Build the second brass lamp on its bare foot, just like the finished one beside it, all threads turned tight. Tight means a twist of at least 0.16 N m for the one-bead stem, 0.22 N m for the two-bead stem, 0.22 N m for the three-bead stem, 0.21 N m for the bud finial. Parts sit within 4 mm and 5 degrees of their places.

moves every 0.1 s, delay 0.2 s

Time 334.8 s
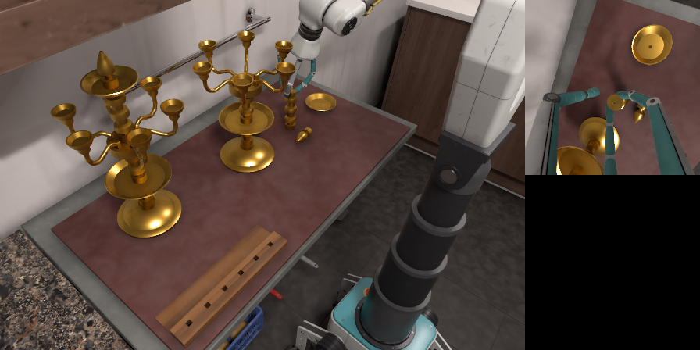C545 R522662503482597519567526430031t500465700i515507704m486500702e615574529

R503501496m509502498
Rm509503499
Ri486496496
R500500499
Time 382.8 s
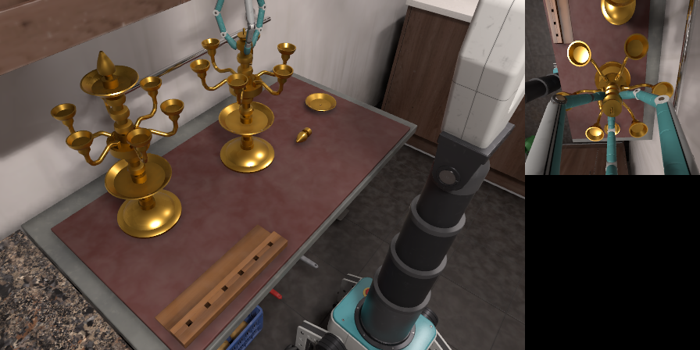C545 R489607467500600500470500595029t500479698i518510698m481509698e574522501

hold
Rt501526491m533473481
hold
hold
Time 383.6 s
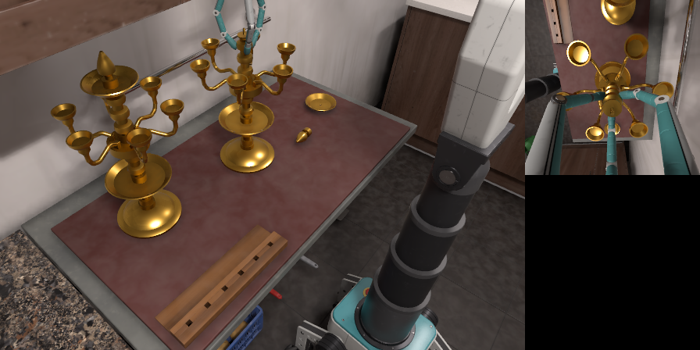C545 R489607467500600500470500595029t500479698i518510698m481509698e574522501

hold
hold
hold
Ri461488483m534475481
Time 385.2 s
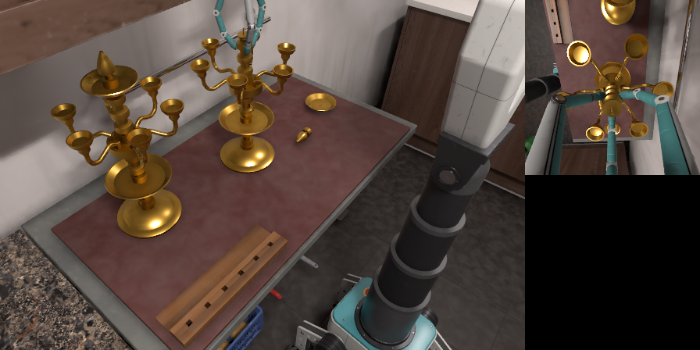C545 R489607467500600500470500596029t500479698i519510698m481509698e574522501

hold
hold
hold
hold
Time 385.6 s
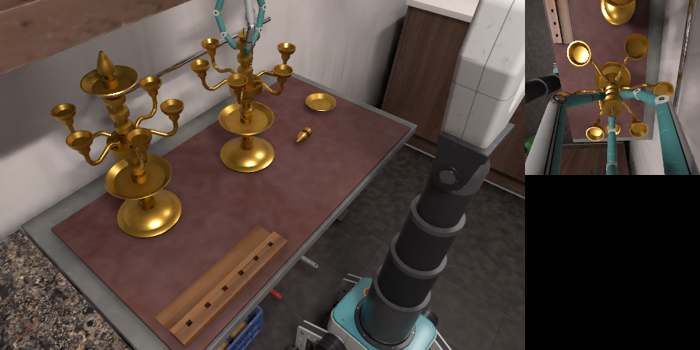C545 R489607467500600500470500596029t500479698i519510698m481510698e574522501

hold
hold
hold
hold
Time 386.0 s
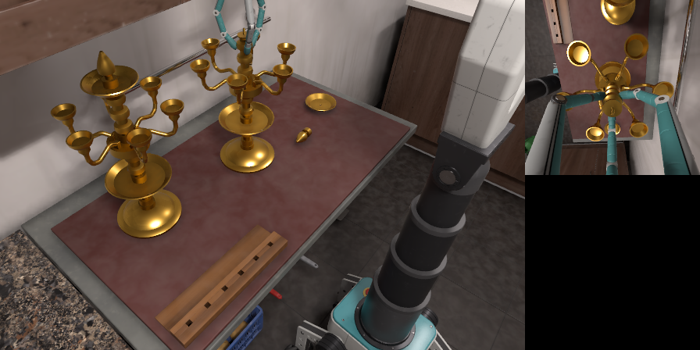C545 R489607467500600500470500596029t500479698i519510698m481510698e574522501

hold
hold
hold
hold
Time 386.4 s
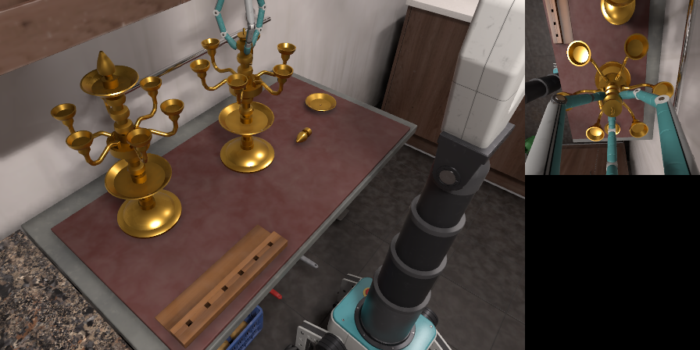C545 R489607467500600500470500596029t500479698i519510698m481510698e574522501

hold
hold
Rt500525492m536477481
hold
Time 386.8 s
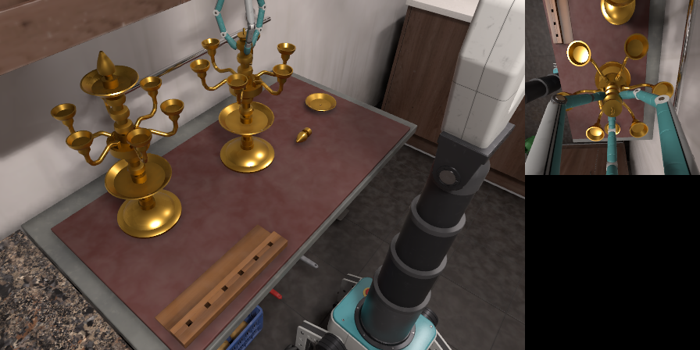C545 R489607467500600500470500596029t500479698i519510698m481510698e574522501

hold
hold
hold
hold
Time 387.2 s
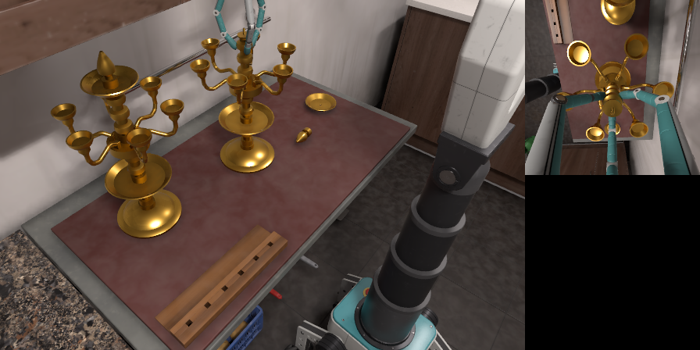C545 R489607467500600500471500596029t500479698i519510698m481510698e574522501

hold
hold
hold
hold
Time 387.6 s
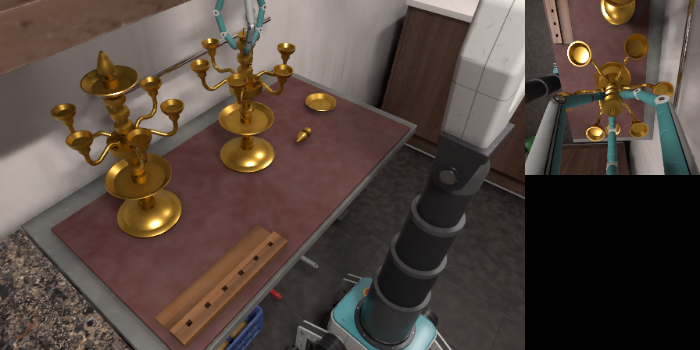C545 R489607467500600500471500596029t500479698i519510698m481510698e574522501

hold
hold
hold
hold
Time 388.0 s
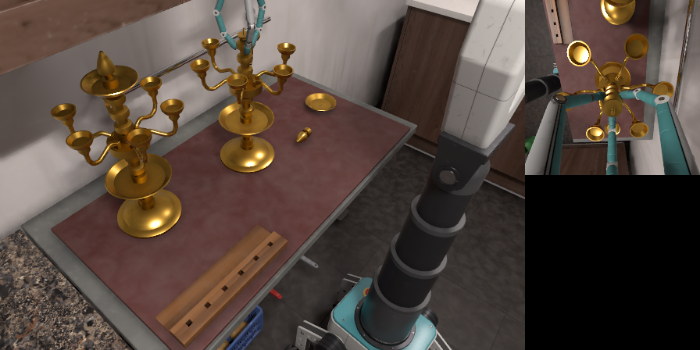C545 R489607467500600500471500596029t500479698i519510698m481510698e574522501

hold
hold
hold
Rt500518494i471489489m527483487
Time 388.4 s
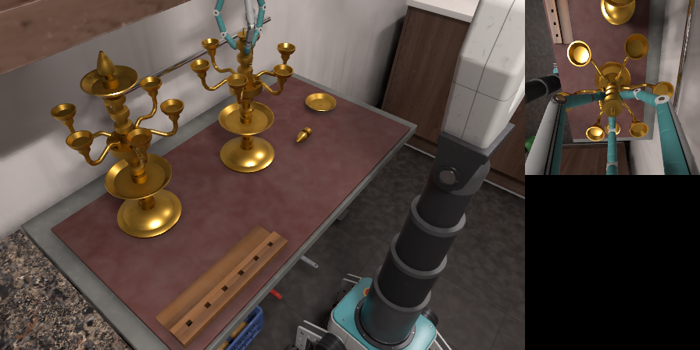C545 R489607467500600500471500596029t500479698i519510698m481510698e574522501

Rt500506499i489497498m510494497
Rt500499500i500501500m499500500
Rt500499500i501501500m499500500
Rt500499500m499500500
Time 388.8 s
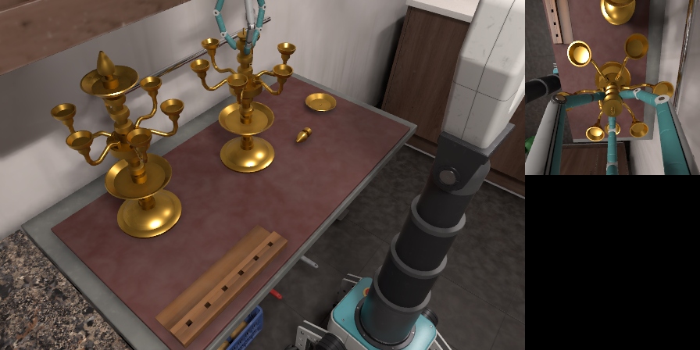C545 R489607467500600500471500596030t500479698i520510698m481510699e574522501

Rt500498500i501501500m498501500
Rt500495500i504503500m495503500
Rt500487500i511507500m490506500
R500499498t500483500i514509500m486508500
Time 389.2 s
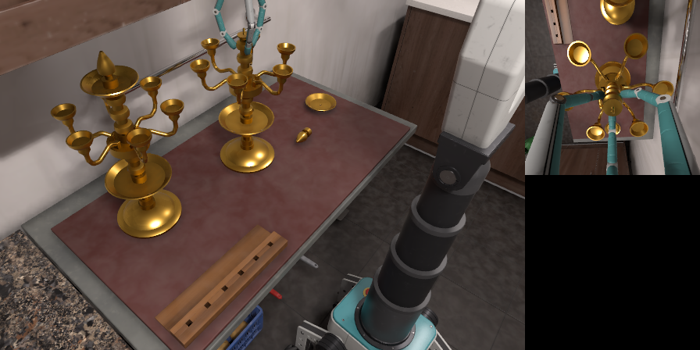C545 R489607467500600500471500596036t500476699i522512699m479512699e574522501

Rt500482500i516510500m484509500
Rt500483500i515509500m484510500
Rt500483500i515509500m484510500
Rt500483500i515509500m485509500
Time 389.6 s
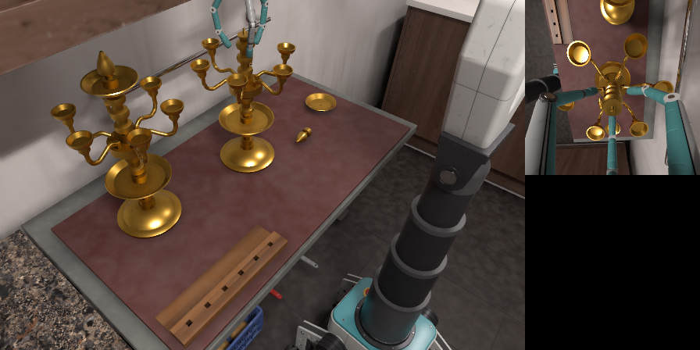C545 R489607467500600500471500596070t500458699i536521699m465520699e574522501

Rt500485500i514508500m486508500
hold
hold
hold
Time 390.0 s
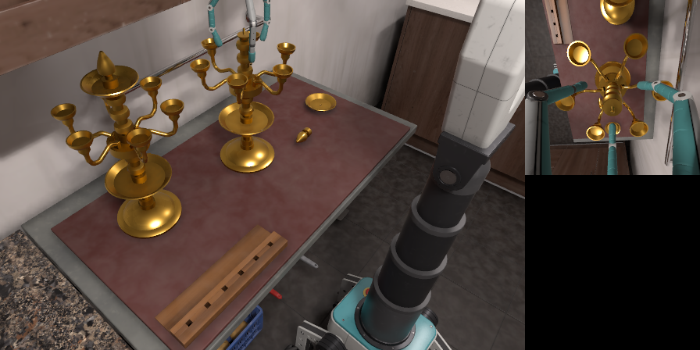C545 R489607467500600500471500596119t500434699i557533699m443533699e574522501

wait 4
R500498498
hold
hold
R500496498
R500487498
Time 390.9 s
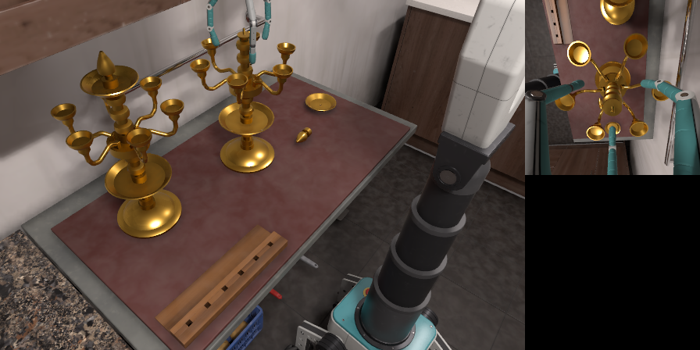C545 R489607467500600500471500596123t500432699i559534699m441534699e574522501

R502474499
R509459505500501500500
R519452513500502500500
R535463529500504500500
